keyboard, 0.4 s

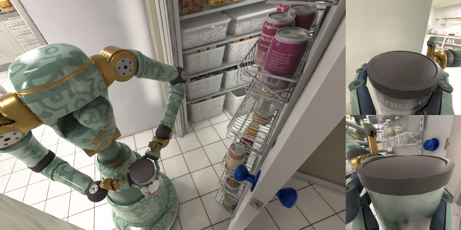R -156 559 269, 95 -1 33, 33 0 -95, 66, tips 0 -36 95, 0 41 97. L -165 539 259, -39 1 -92, -92 -1 39, 83, tips 0 53 94, 0 -55 94. Camera 736, -8 72 69, 99 11 0

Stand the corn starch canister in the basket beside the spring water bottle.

R> x15 L> x14 thumb 0 -4 0 index 0 13 0
